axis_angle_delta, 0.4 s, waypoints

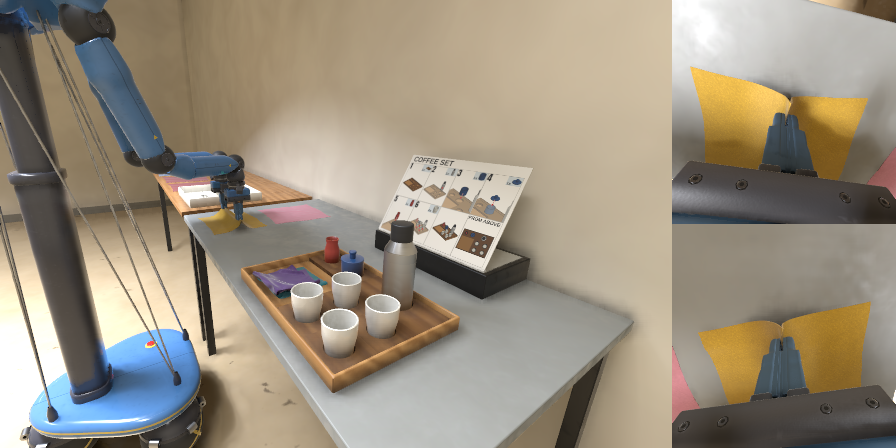R 477 -8 854, 0 0 -100, -100 -3 0, 2. L 474 215 853, 1 0 -100, 100 2 1, 2. Base. Camera 106 -1315 1233, 53 80 -30, 84 -55 2

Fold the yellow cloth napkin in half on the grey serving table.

right position: 0.1 0.1 6.1; rotation: -0.45 0.89 -0.04 0.2; gripper: 0.0
left position: -0.1 0.1 6.3; rotation: 0.03 1.00 0.03 0.2; gripper: 0.0
base: 0.0 0.0 0.0
